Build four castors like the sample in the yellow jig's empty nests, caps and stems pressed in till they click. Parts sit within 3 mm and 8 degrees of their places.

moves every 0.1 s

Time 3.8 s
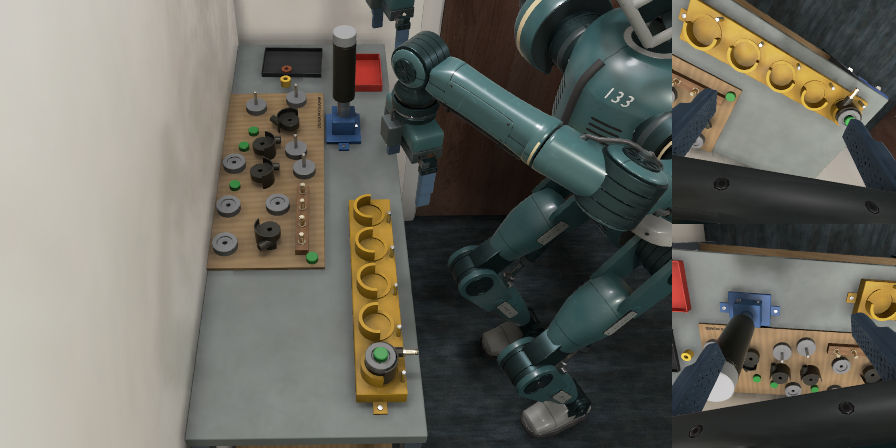C549 R526688534500600499531500405110e573633593 L529688441500600499531500405110e587644394

R500500500500500500460 L500500500500500500460
R514499501496507495460 L512499494505493495460
R535498502489518487460 L531497484513483487460
R548496500484525481460 L546494476519476480460
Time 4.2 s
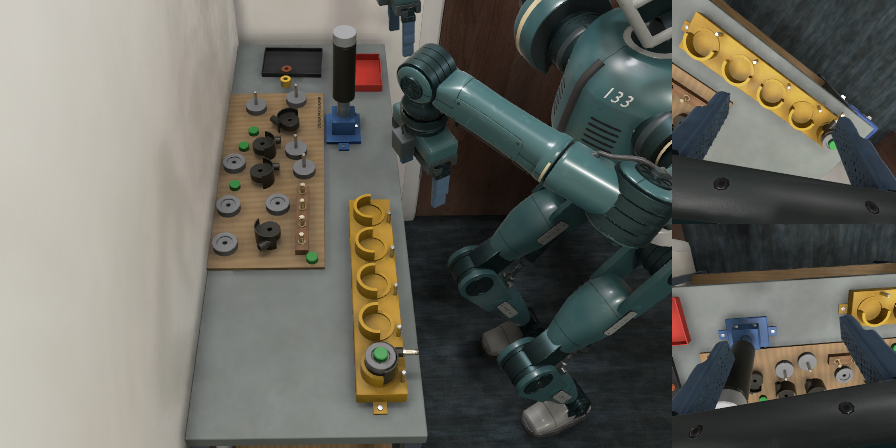C549 R535687535510599488514487402088e576637597 L537687437510599512546506411085e590646389

R550494496482526479460 L552490475521474477460
R547492490480525476460 L554486477522474474460e539516457
R544491484477524473460 L555481479522474473460
R539488477474522471460 L555477480522474471460
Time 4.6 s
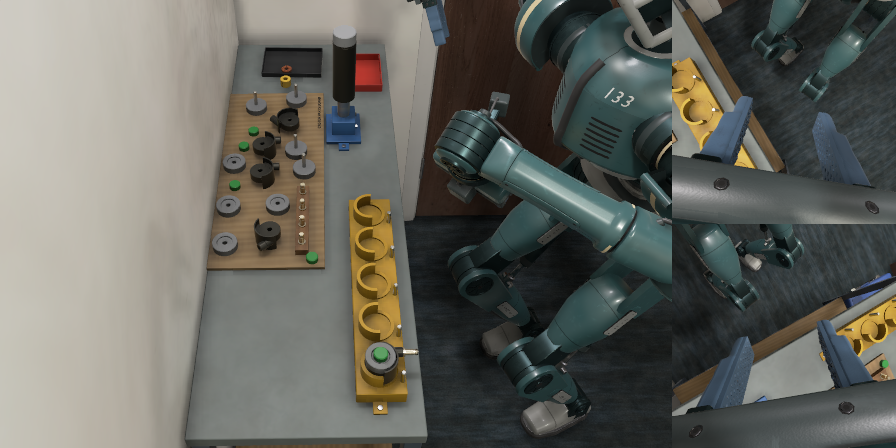C549 R554684530533582452470461413052e582657611 L559680427531581550579507439049e606653371

R533484470472519469466 L554472482523473469500
R525480464470518466500e490591500 L550467485525472466500
R517476458470515462500e493571493 L540463491526471466500
R508473457473512462500e497542493 L527462496525472467500
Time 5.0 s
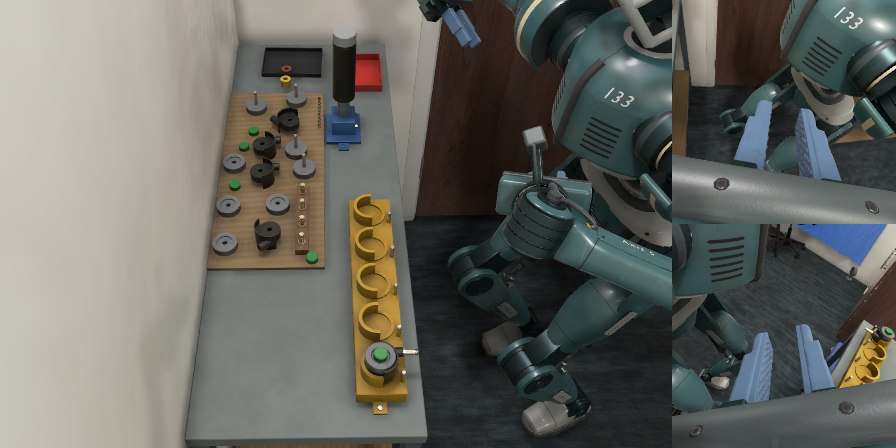C549 R563675514547532418430456443022e579691612 L577667423531541586595482474023e628663359

R501474462480508468500e495511496 L510467499521477473500
R496478468486506474500e494487499 L498474501517481479500
R492482472489505478500e490489498 L492477503514483482500
R489481470491506476500 L487476503515482482500
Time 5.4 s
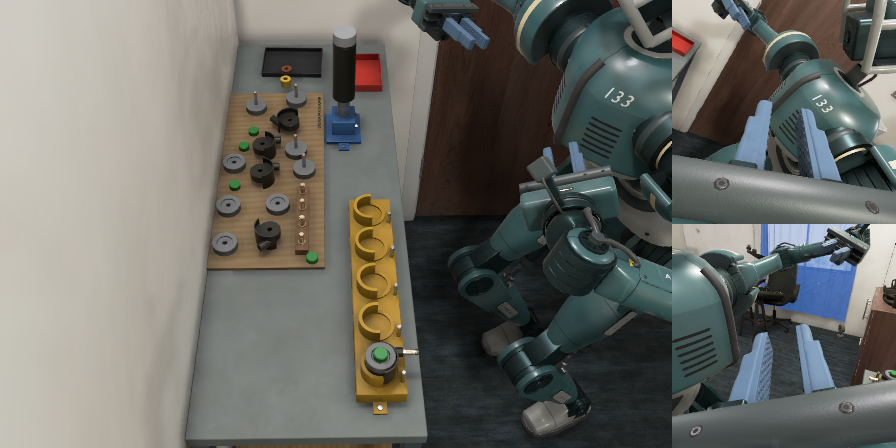C549 R562666501545497411413477457022e576691611 L577655423512510599590457493023e641668356

R485477465494506472500 L478474502516481480500
R481474461496505468500 L471473501517479479500
R474472457498506463500 L462471497520476476500e511501500
R464470453501509456500 L449468493524472472500e508499500
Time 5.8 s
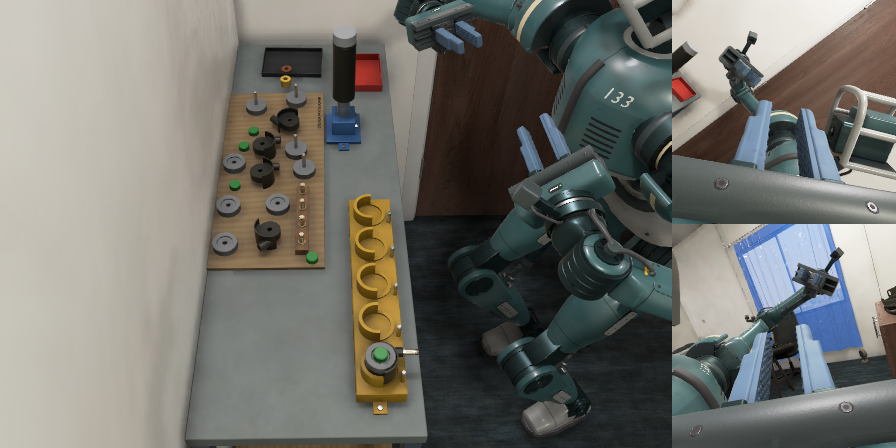C549 R553655484530473409409521464022e562701600 L563643423479485597571430504023e646670356

R459473456503510455500 L444472488525472471500e504499500
R458479466504510460500 L447481484523475473500e501498500
R459485476505510465500 L454487482520478476500e498495501
R458487482505511465500 L455491480520478476500
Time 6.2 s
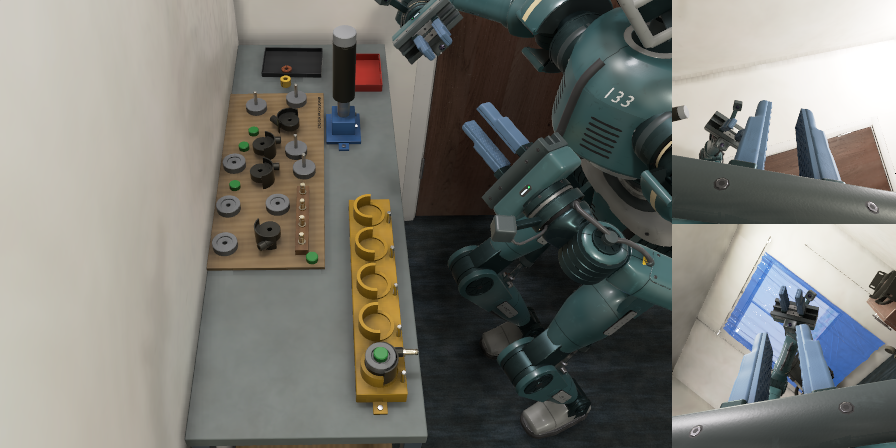C549 R537646470502470405432570477022e550691592 L542636416439473575538408497023e646668356

R455490487505512465500 L455497477522477475500
R451492492504514464500 L454503473524476474500
R445496499503517460500e504446499 L456512470525475472500
R441499506502519457500e507448496 L460521467527474470500
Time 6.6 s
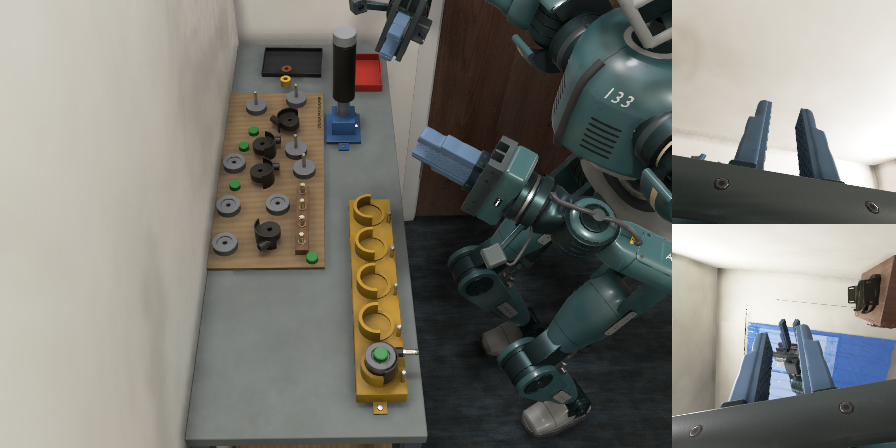C549 R517644467469483406477597490022e549670591 L523639404410482539506404471023e643665357

R440504514500522455500e510452496 L467531467528472468500e485484504
R442508520498524455500e511457495 L474541468529471467500e482483506
R448515526497525455500 L484548473528470467500e480482507
R455520530498525457500 L494555478528470467500e476482509
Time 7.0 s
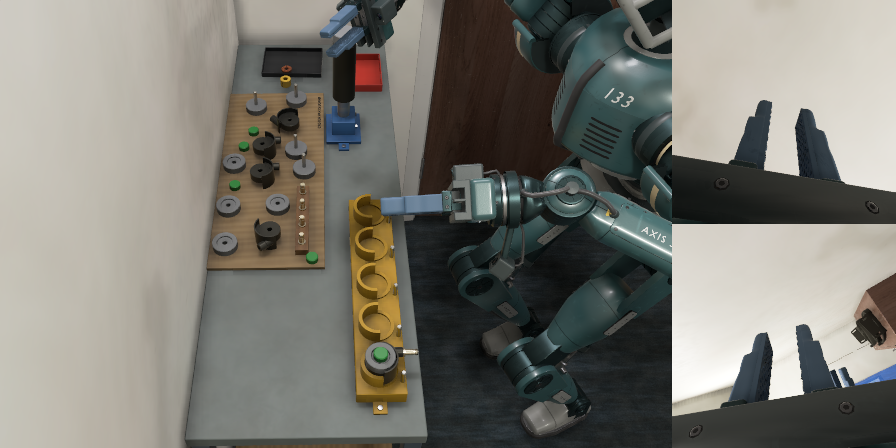C549 R495648475438511422536592484022e553653588 L515656392402520498487427433023e636658359

R463527534498526457500 L504560485527469466500e475481510
R471532535498527458500 L512563491526468466500e472482512
R480538537499528458500 L520565501526469466500e470485513
R487541538501529459500 L525565510526469466500e468488514
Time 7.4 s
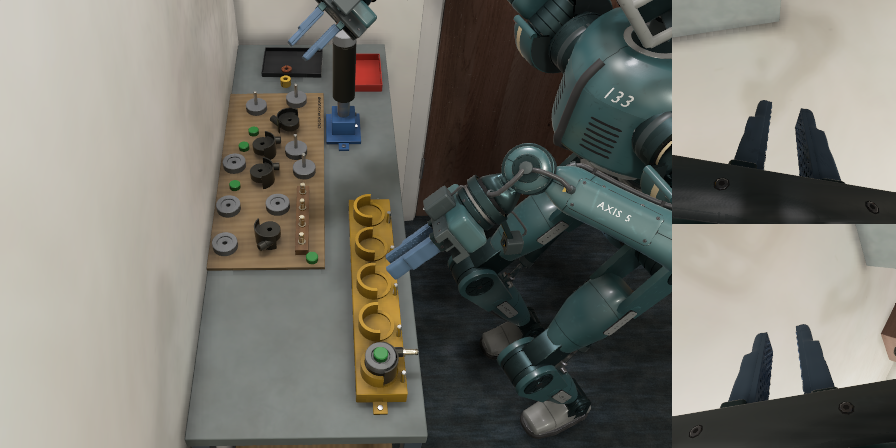C549 R484663490432551448573556460022e554646585 L521683389431568475498464407023e625651363

R496543541503530459500 L527564519526469467500e465492516
R504543542505531459500 L525561527525470469500
R512539542506531461500 L521555532524471472500
R518532540507530463500e495493487 L517547534522473476500
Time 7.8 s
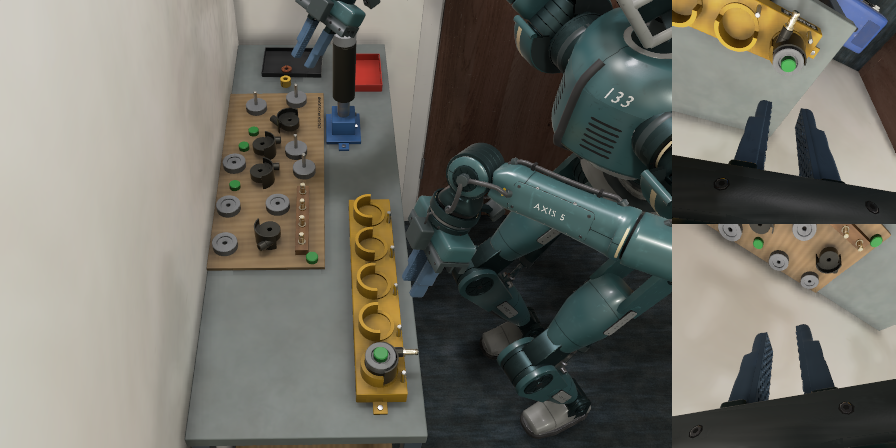C549 R486679507457587478570517430022e552644581 L531707401475596484531492405023e610651369

R522523538507528467500e497493489 L514542536519475478500
R523513535507527471500 L512537536517477480500
R523503532507527474500 L507522523511485488500
R522496528506526477500 L503508509
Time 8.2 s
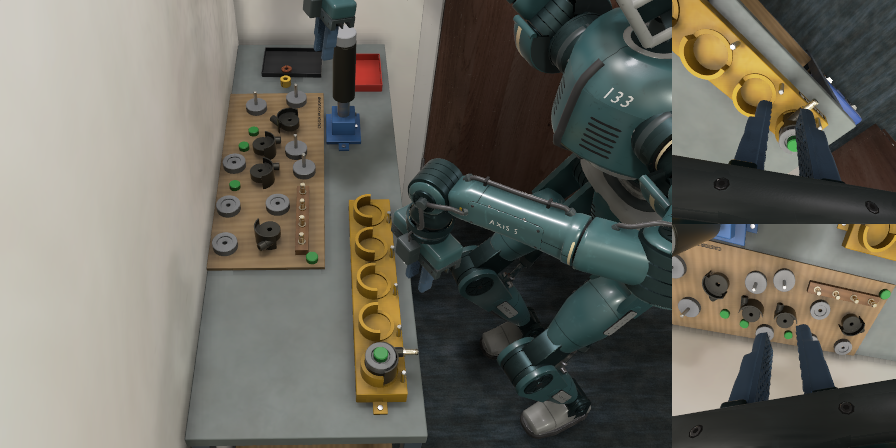C549 R496684521492600497540501409022e551642577 L535719412500600500555500417023e600656374

R515495517504516486500 L500500501501499500500
R505498507502506495500
hold
hold
hold
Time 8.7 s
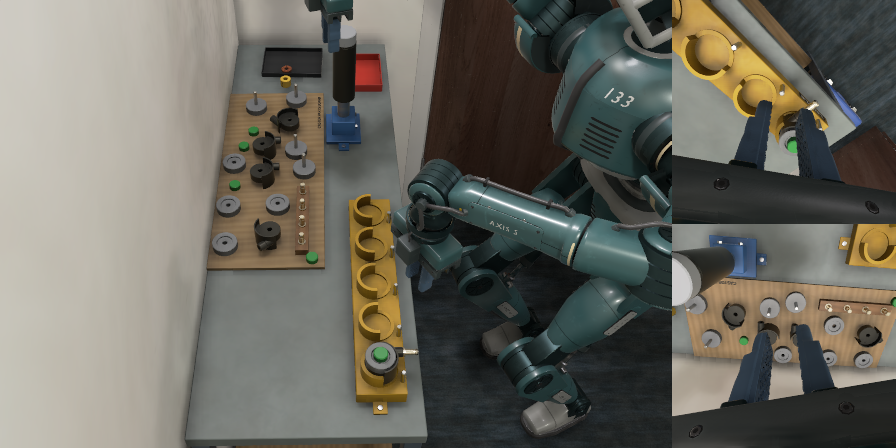C549 R498683524500600500531500405022e550641576 L535719412500600500555500417023e600656374

Re505491497
Re509483494
Re511480493
R500500500e510481492
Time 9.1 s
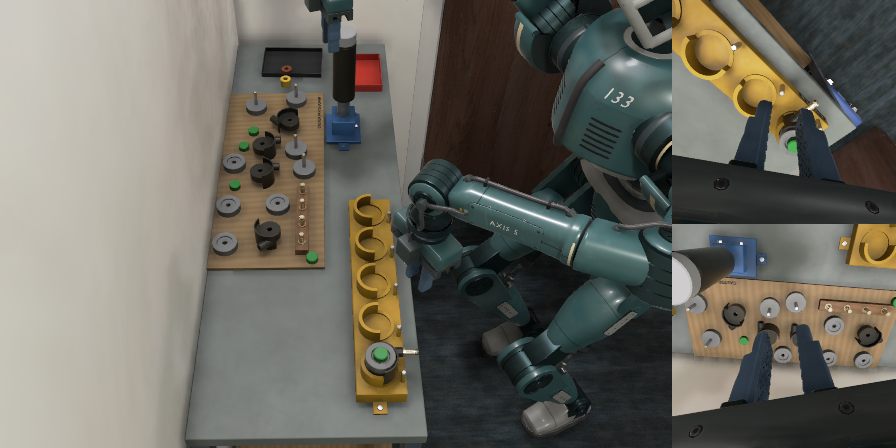C549 R498683524500600500531500405022e553636574 L535719412500600500555500417023e600656374

Re510481491 L500500500
Re510482489
Re510484489
hold
